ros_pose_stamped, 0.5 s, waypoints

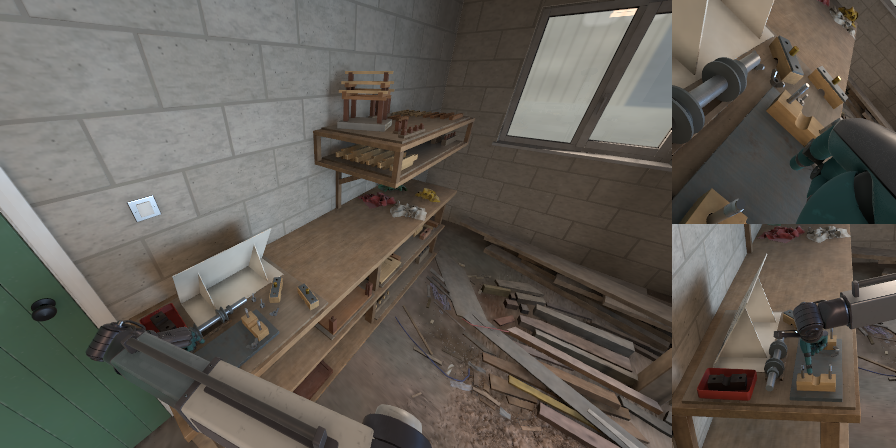R 663 222 928, -6 -1 -100, 19 -98 0, 64, tips 15 -10 122, 15 103 119, 6 36 87, -8 32 78, -19 32 71. Base. Camera 24 116 1684, 66 -53 -53, -62 -78 0
pose: {position: {x: 0.6630, y: 0.2223, z: 0.9282}, orientation: {x: 0.995, y: 0.093, z: -0.031, w: 0.002}}
gripper: {position: 0.0643}
thumb: {thumb_x: 0.0150, thumb_y: -0.0098, thumb_z: 0.1224}
index: {index_x: 0.0155, index_y: 0.1028, index_z: 0.1187}
middle: {middle_x: 0.0065, middle_y: 0.0362, middle_z: 0.0873}
ring: {ring_x: -0.0083, ring_y: 0.0315, ring_z: 0.0778}
little: {little_x: -0.0186, little_y: 0.0323, little_z: 0.0706}
base: {forward: 0.0000, left: 0.0000, turn_left: 0.000}

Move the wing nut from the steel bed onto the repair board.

pose: {position: {x: 0.6525, y: 0.1814, z: 0.9395}, orientation: {x: 0.976, y: 0.207, z: -0.060, w: 0.030}}
gripper: {position: 0.0419}
thumb: {thumb_x: 0.0151, thumb_y: 0.0071, thumb_z: 0.1221}
index: {index_x: 0.0156, index_y: 0.0886, index_z: 0.1220}
middle: {middle_x: 0.0065, middle_y: 0.0360, middle_z: 0.0869}
ring: {ring_x: -0.0082, ring_y: 0.0312, ring_z: 0.0774}
little: {little_x: -0.0183, little_y: 0.0322, little_z: 0.0706}
base: {forward: -0.0001, left: 0.0000, turn_left: 0.000}
